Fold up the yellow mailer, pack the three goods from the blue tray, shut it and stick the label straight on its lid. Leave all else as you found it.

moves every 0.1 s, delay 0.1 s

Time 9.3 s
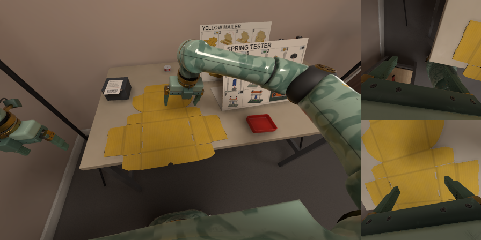C553 R501599345485598513598513516110e577552314 L389605294500600499599500516110e369513236 E491553

R535509508492499491500e506503498
R530507506494499493500e506503498
R522505504495499495500e504502498
R515503502497499496500e502501499
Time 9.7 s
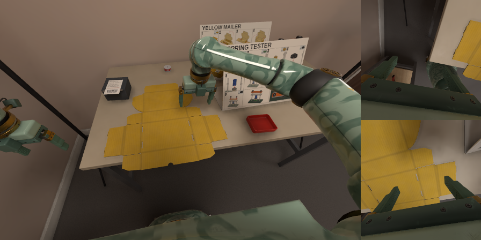C553 R516604349498600501599502516110e581554312 L389605294501600499599500516110e369513236 E491553

R508501501499500498500
hold
hold
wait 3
R500499499
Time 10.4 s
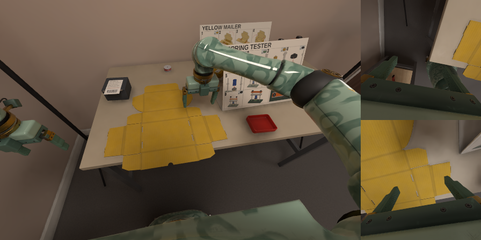C553 R518604349500600500599500516110e581554312 L389605294500600499599500516110e369513236 E491553

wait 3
L499499499
L497499499501498500500
L493498499501495500500
L488497498502493499500
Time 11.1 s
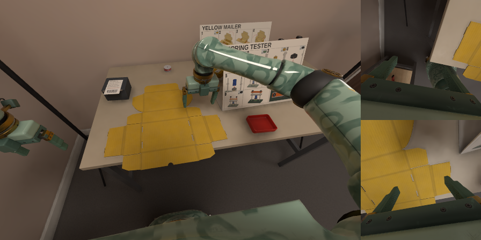C553 R518604349500600500599500516110e581554312 L388605294501600500598499518110e368513235 E491553

L484496497502490498500
L481497495503488498500e493513479
L481499495503486497500e492518476
L482501495503485495500e493520477
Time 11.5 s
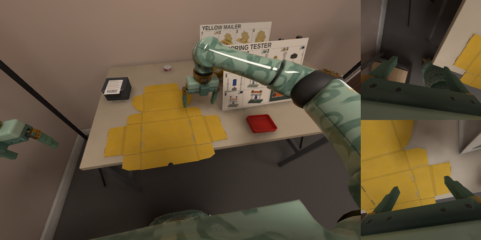C553 R518604349500600500599500516110e581554312 L381604293503600504594495534110e366517228 E491553

L485504495503484494500e494524478
L490508497503484493500e494532479
L495512500503484491500e496538484
L503514504502486489500e497542488
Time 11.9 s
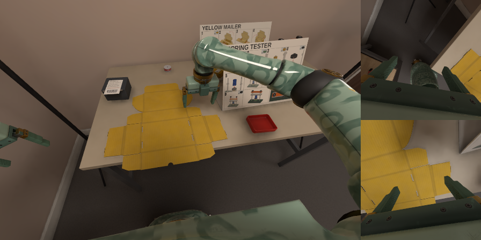C553 R518604349500600500599500516110e581554312 L375606292512599511582484555110e363528218 E491553

L512517509502488488500e500546496
L520517516501490487500e502545505
L530515524501493487500e505545515
L539512531501497487500e508544526
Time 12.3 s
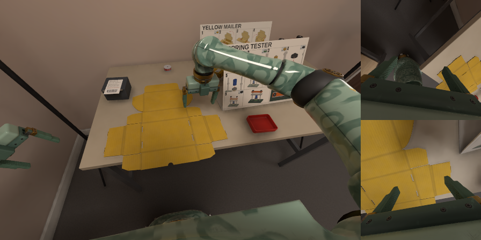C553 R518604349500600500599500516110e581554312 L382613297528594516567468568110e363547215 E491553

L545510534500500489500e511540534
L549505538500504491500e514533541
L553502539500508494500e517527548
L553500538500511498500e521519552
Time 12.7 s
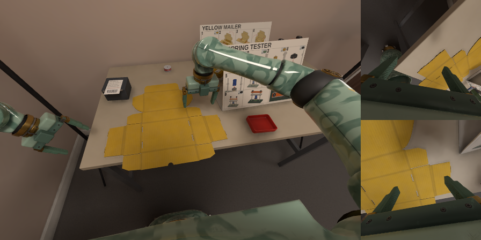C553 R518604349500600500599500516110e581554312 L402618313543589515563458566110e368565230 E491553

L552499537500514502500e524511555
L548497534500516506500e527503555
L545495531501518510500e529497554
L538492528502518512500e529490548
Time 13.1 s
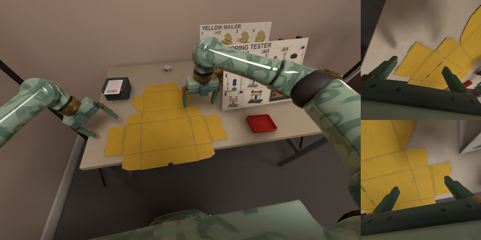C553 R518604349500600500599500516110e581554312 L424617329541591504578463550110e378571255 E491553

L533490525503516513500e529486543
L527487523503515514500e528483537
L521487519503513513500e525483531
L517487516503510512500e521484524
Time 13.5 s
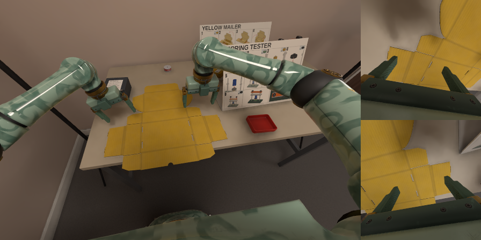C553 R518604349500600500599500516110e581554312 L437613340522598499594479528110e391565274 E491553

L512488513503508510500e517486518
L508490509503505507500
L505494505502503505500
L502497502
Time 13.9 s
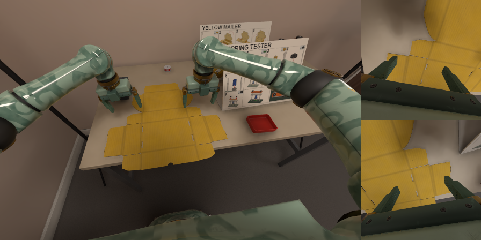C553 R518604349500600500599500516110e581554312 L442608345509600501598491517110e399559283 E491553

L500499500
hold
hold
hold
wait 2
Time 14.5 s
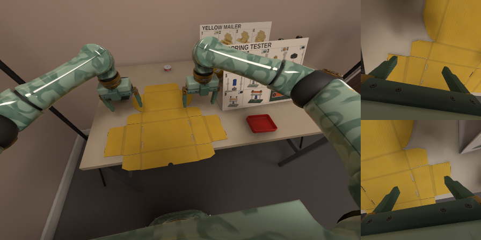C553 R518604349500600500599500516110e581554312 L442608345508600501598492516110e400558284 E491553

L500499499
hold
L500499499
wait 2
R498514515499500504480 L500512499500500500480
R497530529498499507500 L500525499
R498540521499499505500 L500530500
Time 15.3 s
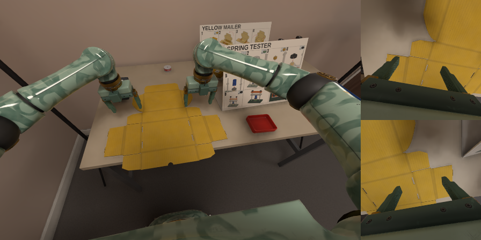C553 R518610355495600498598506516090e578559312 L442614345508600501598492516090e400561283 E491553

R500538508 L500527500
R501523500 L500515498
R500508499 L500504499
hold
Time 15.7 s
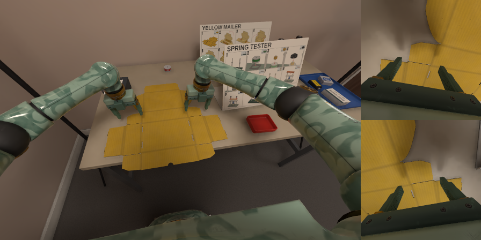C553 R518621357493600498598507517090e576565311 L442621345508600501598492516090e401565282 E491553

L501500500500501500500
hold
L500499499
R500500500 L500500499
R499505501 L501505500
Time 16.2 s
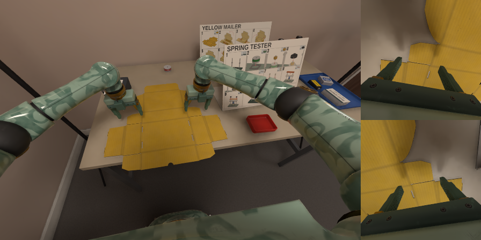C553 R517621357493600499598507517090e576565311 L442621345508600501599492515090e401565282 E491553

R497511503 L503511500
R497514504 L504514500
R497514504 L504514500
R497513504 L503514501
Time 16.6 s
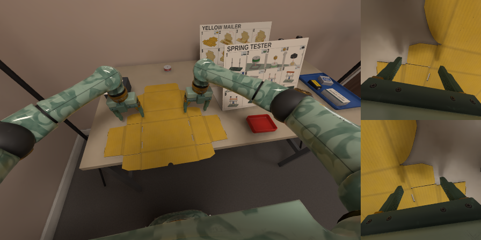C553 R517625359493600498598507516090e574567310 L444625345508600501598492515090e403567282 E491553

R497512504 L503513500
R499507503 L502508500
hold
R500501500
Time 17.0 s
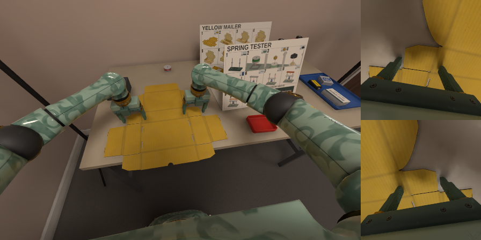C553 R515630360493600498598507516090e570569310 L445631346508600501598492515090e405570282 E491553

hold
hold
L500501500
L500503500
hold
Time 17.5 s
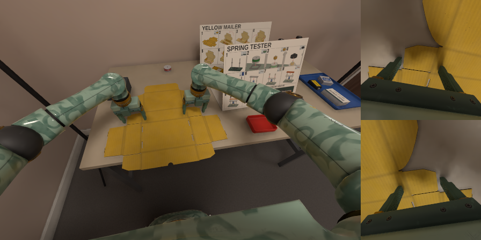C553 R515630361493600499598507516090e570569310 L445631346508600501598492516090e405570282 E491553

hold
R498500499 L502501500
R496500499 L504501500
R492500499 L508500501
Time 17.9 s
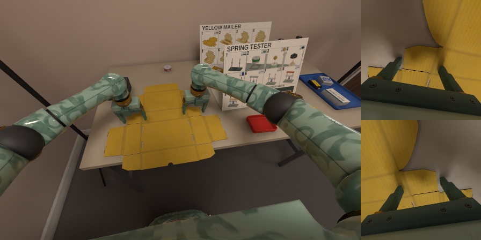C553 R515630360493600499598507516090e570569310 L445631346507600501599493516091e406570283 E491553

R491500498 L510500501
R493500498 L507500501
hold
hold
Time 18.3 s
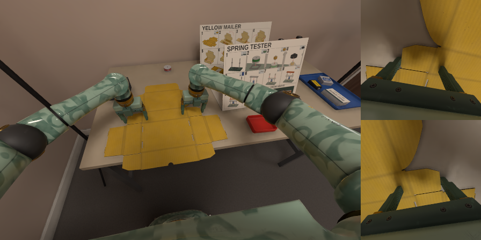C553 R514630360495600499599505516092e568569310 L446631346506600501599494516092e407570283 E491553

R494499499
R495497499 L506498500
R494492498 L506493500
R493487498 L507487500
R492484497 L508484500
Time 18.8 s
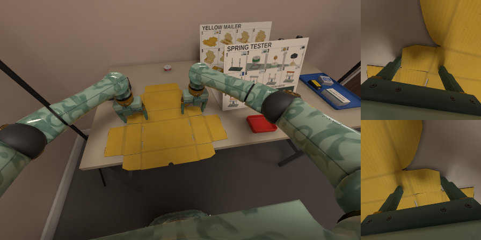C553 R514629360495600499599505516092e569568310 L446630346506600501599494516092e407570283 E491553

R490484497 L510484501
R488485497 L512484501
R489486498499500503488 L511485501501500497488
R504491500499500504500 L496491498501500496500
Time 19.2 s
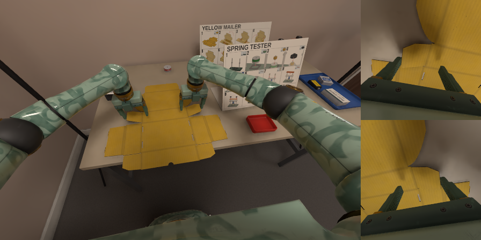C553 R512622360495600499599505516091e568565312 L448623347506600501599494516092e406566285 E491553

R517498501499499506500 L484498496501501494500
R518500503 L482501497
hold
R501499499 L499498499500500499500
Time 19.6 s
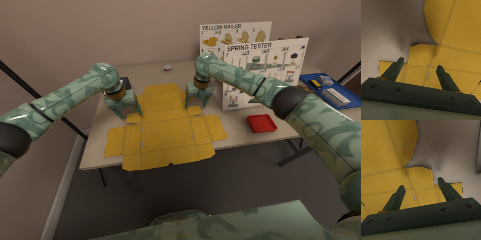C553 R517620361490600498598510517080e574565311 L443621345510599502598490516080e401566282 E491553

L500499500
hold
hold
hold
R500515500500500502500 L501516499500500498500
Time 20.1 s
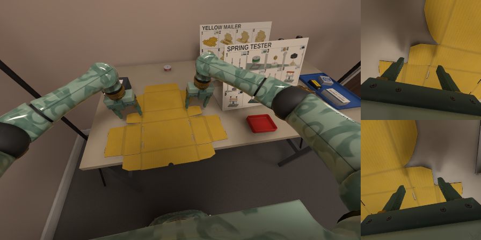C553 R517620361490599498598510517080e575565311 L443621345511599502598489516080e401566282 E491553

R499528499499500504490 L503529499501500496490
R496522499499500504500 L505522500501500496500
R494506499500500505485 L506506501501500495483
R496492498499500508500 L504491500501500492500
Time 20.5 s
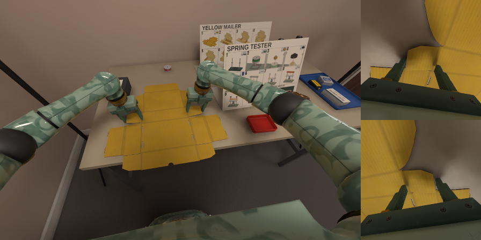C553 R516628361486599497598515516070e574569309 L444630345515599502598485516070e402571280 E491553

R490483496498499512487 L511483500502500488488
R484480496498500513500 L516479501502500487500
R474481494498500513500 L525480502502501487500
R470483495498500512500 L530483504502500488500
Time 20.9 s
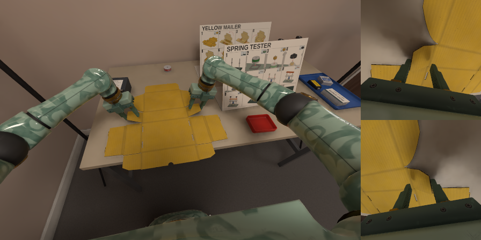C553 R515622361474596495595527516046e578569309 L445623346527596504595473516046e399570279 E491553

R467485494498500510500 L533486505502500490500
R466494494499500508500 L535494504501500492500
R467503495499500506500 L533504504501500494500
R473512495499500504500 L527512504501500496500
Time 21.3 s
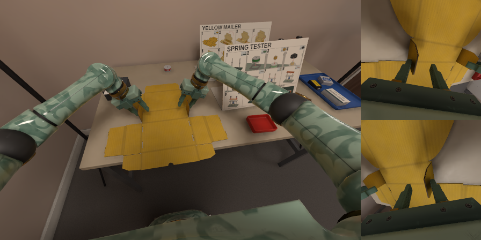C553 R500617358459591493590542515045e571570310 L461618348542591507589458515046e405572281 E491553

R479517495500500503500 L520516503501500497500
R486516496 L514515502
R493511498 L508512501
R497507499 L504507500
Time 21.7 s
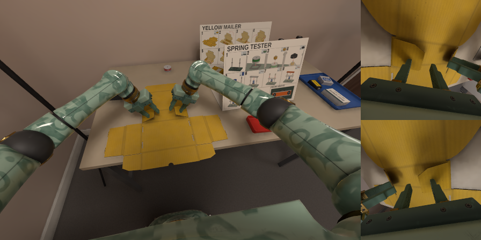C553 R492623357456589492588545515045e567573309 L468624349545589507588455514046e409575282 E491553

R500501500500500499500 L501501499
R507482501501500495500 L493482498499500504500
R515464503502500491505 L484463497498500510505
R524463504503500485500 L476462496498500516500
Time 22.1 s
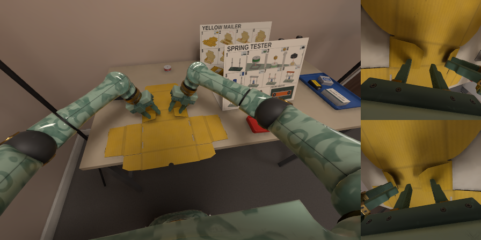C553 R493619357460592493590540515046e568569310 L467620349541591506590459515047e408571283 E491553

R530473504503500479500 L470473495497500521500
R531484505503500477500 L469485495496500523500
R528492505503500479500 L473493496496500521500
R518496503502500486500 L483496497497500514500
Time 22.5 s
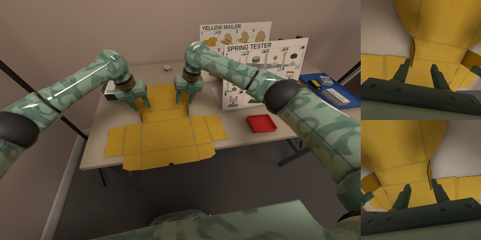C553 R504610359485599497597516516050e568560313 L457611347516599503597484516050e407562287 E491553

hold
hold
hold
R500519499500500500480 L502520499500500500480
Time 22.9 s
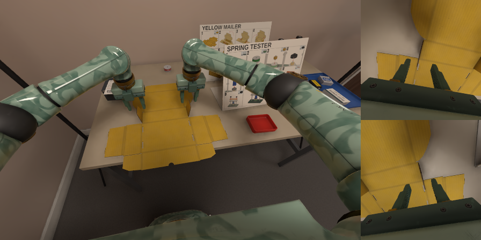C553 R508609359497600499599503516050e566557314 L452610347504600500599496516050e408558288 E491553

R499536499500499500460 L503537500500500500460
R500529499500499500465 L502528500500500500464
R500509499 L500508500
L502504499
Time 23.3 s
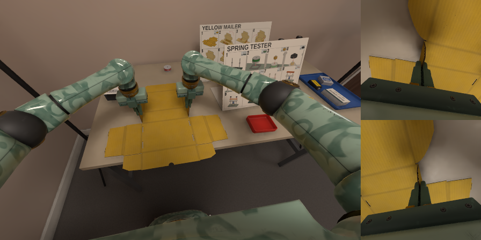C553 R508619360497600499599503517002e565563313 L453620347503600500599497516002e410564288 E491553

R500504499500500500500
hold
R500504497 L502504497
R501503488 L503502488
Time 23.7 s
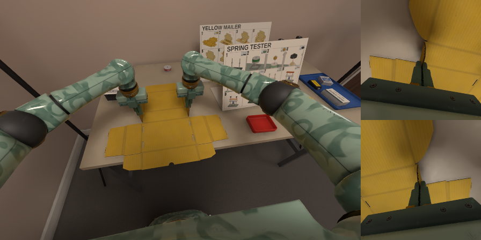C553 R508619360497600499599503517002e565562313 L453620347503600500599497517002e410563288 E491553

R502502476 L505501477
R503502470 L505501471
R503502471499500501500 L504501472
R501502482 L503501483
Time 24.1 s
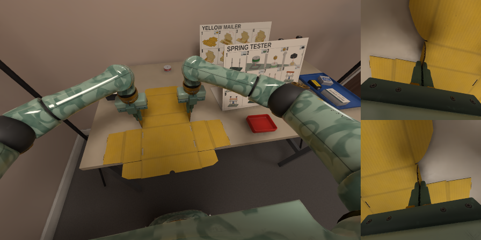C553 R509618350498600500599502516002e571563312 L454620338503600501599497517002e404564285 E491553

R500502493499500501533 L502501494499501499533
hold
hold
R500498499
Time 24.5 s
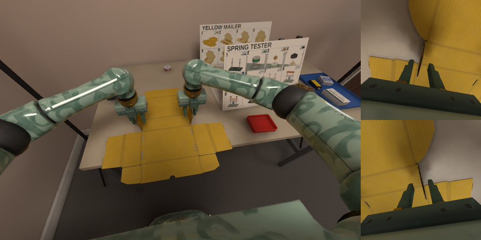C553 R509619347497600499599503516035e574564311 L455620335504600500599496516035e402564283 E491553

hold
L500500499
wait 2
L500499499
R500494500e499490500 L500493500501500500500e499490499
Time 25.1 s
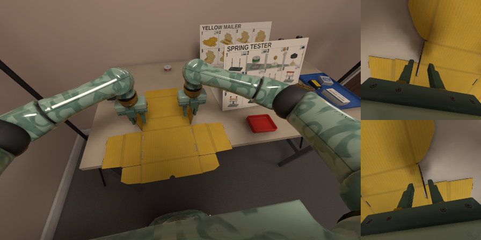C553 R509619347497600499599503516035e574564311 L455620335504600500599496516035e402564283 E491553

R500485500e499477499 L500484500e500477499
R500476499e499470498 L500477499e501469499
R501474498e499470497 L500474499e502467499
R500477499e498472496 L500476499e503471498
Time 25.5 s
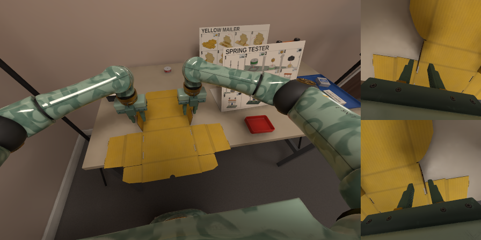C553 R509618349497600499599503516035e574560313 L454619337504600501599496516035e402561285 E491553

R500480500e497475496 L500479500e504474497
R500484500e496478495 L500484499e505477497
R500491500e496485496 L500491500e504483498
hold
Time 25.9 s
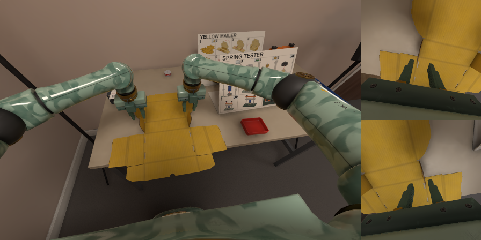C553 R508618352497600499599503516035e572558315 L454619340504600501599496516035e403558287 E491553

R500501500 L500501500
R500500500
hold
R500498499500500500540 L500498499500500500540
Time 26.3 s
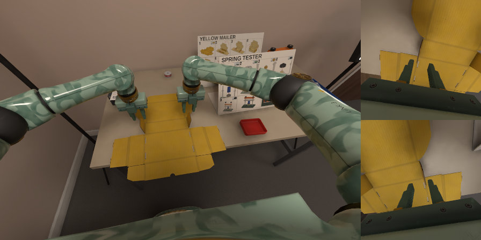C553 R508619353497600499599503516035e571559315 L454621341504600501599496516035e403558287 E491553

R496500482500500499540 L506500488504510502540
R490504456501500497540 L516503470510525505540
R487511441501500497533 L522504458513534506525
R487519440501500497500 L524503454514537506500
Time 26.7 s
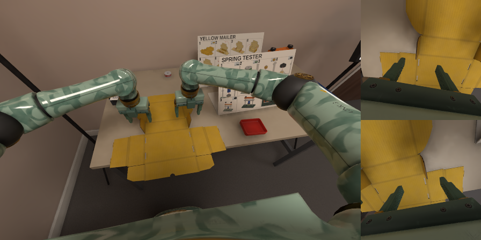C553 R506620344499600500599501516093e573558314 L457621334501600507600499498084e400559285 E491553

R491536456 L524504455514538507500
R496554478499500499500 L524505456514538507500
R499550492 L524505456514537506500
R500528498 L524504455514537506500
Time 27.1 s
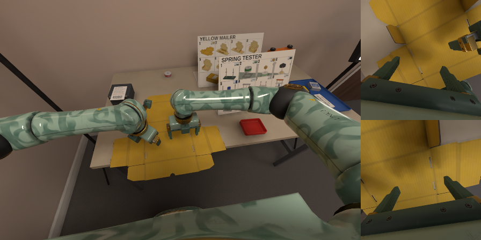C553 R503639326502600500599498516108e571570311 L469623313503595532578518440100e396566280 E491553

R500513499 L524505455514537507500
R500509500 L524506456514537507500
R500509500 L520518463512533506500
R500508500 L515536475509525504500
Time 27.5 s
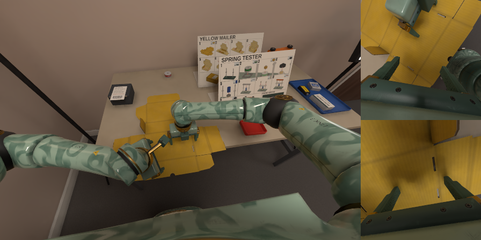C553 R502645326502600500599498516108e570573310 L478625296514588546538538416100e398572279 E491553

R501506499 L509534486506515502500
R501506499 L503516495502506500500
L499504499500501500500
L499500501
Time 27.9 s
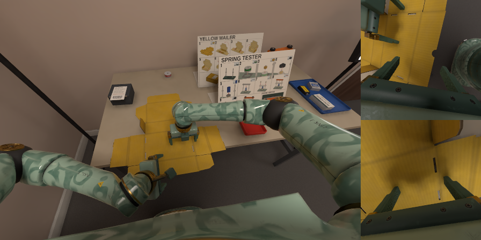C553 R502646326500600500599500516107e570574310 L483636288523584549514547413100e399579275 E491553

hold
hold
hold
L499500501
L499500502
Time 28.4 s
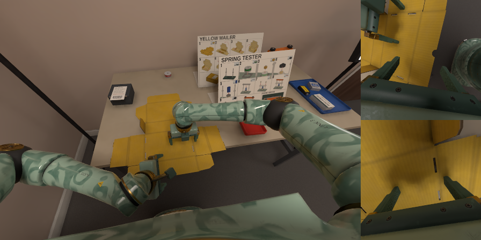C553 R502646326499600500599501516107e571574310 L482637289523584549514547413100e399579275 E491553

hold
hold
L499502502
R501507499 L498512507e500497501
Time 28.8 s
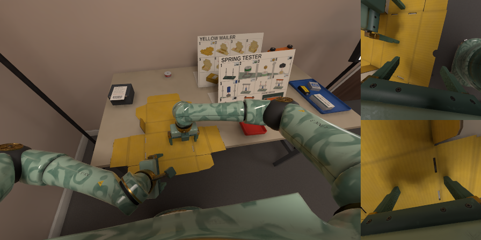C553 R502646326499600500599501516107e571574310 L482637289523584549514547413100e399579275 E491553

R501509499 L497522513
R501510499 L497526516
L497522516
L498498512
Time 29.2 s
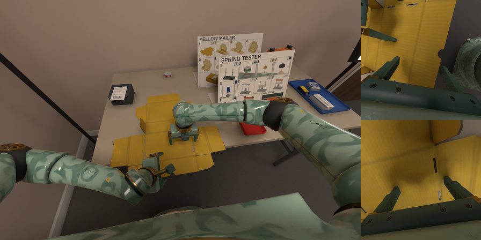C553 R502647326499600500599501516107e571574310 L481646295523584549515547413100e399579275 E491553

L498473508
L498467510e494479510
L497471516
L496474525497500499500
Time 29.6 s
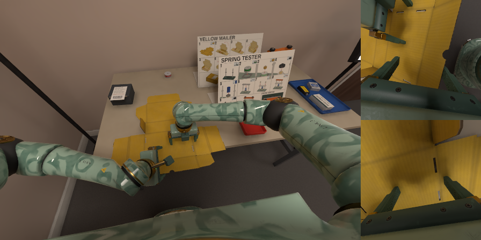C553 R502646327499600500599501516107e571574310 L480637299523584549514547413101e398574278 E491553

R501509499500499497500 L495478532494500499500
L495487537493499499500
L495497537493499498500
L495505534494500498500
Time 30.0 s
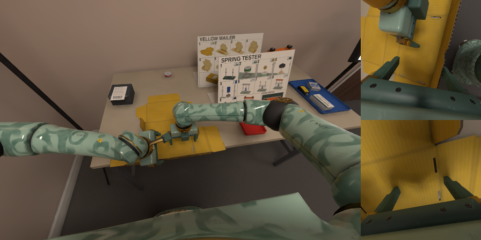C553 R502646327499600501599501516107e571574310 L478630311524589540515537408101e396562282 E491553

L495511528495500499500
L496512519
L497510512
L498506507
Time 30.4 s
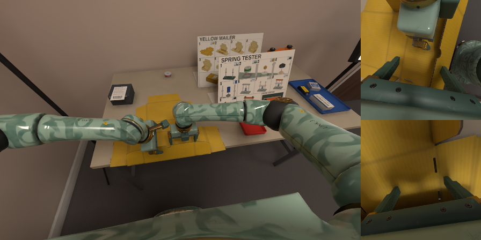C553 R502646326499600500599501516107e571574310 L477634320526591534515530406100e397560283 E491553

L498501500500498500500
L495484483496491499500
L491469466492482497500e486482496
L485473460488471495500e483485492
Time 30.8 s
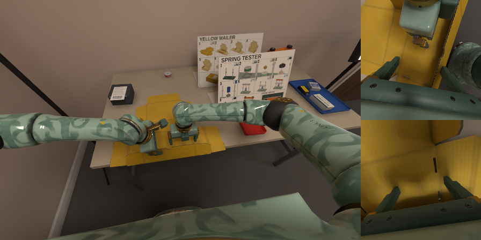C553 R502646326499600500599501516107e571574310 L475627313524592531529524407100e394557282 E491553

L479489460484461493500e483493488
L476499463481456492500
L475503466481455491460
L474505466480454491460
